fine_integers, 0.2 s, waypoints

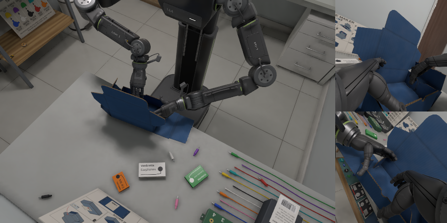R 451 -9 893, -3 -1 -100, 92 39 -3, 71, tips 13 -2 104, 18 81 105, 3 81 105, -11 81 102, -23 81 89. L 492 69 880, 14 -91 -39, -97 -5 -23, 81, tips 18 32 89, 18 -110 90, 4 -111 91, -11 -111 88, -26 -108 66. Base. Camera 921 375 1740, -44 -23 -86, -51 86 3
45133,-913,89287,-17190,-26072,358,7059,1299,-212,10444,1793,8064,10503,319,8148,10500,-1085,8111,10190,-2298,8074,8947,49197,6852,87999,14747,-16415,12202,8060,1796,3184,8879,1757,-10996,8968,369,-11057,9063,-1085,-11120,8773,-2610,-10753,6630,0,0,0

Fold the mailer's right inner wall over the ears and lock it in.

45462,-1042,90022,-17253,-26161,-12,7090,1308,-220,10444,1798,8053,10508,312,8158,10485,-1090,8116,10187,-2325,8209,8934,49019,6477,87314,14681,-16074,12122,8060,19,2893,8813,1752,-10995,8981,377,-11041,9071,-1093,-11135,8762,-3410,-10557,6724,6,8,0
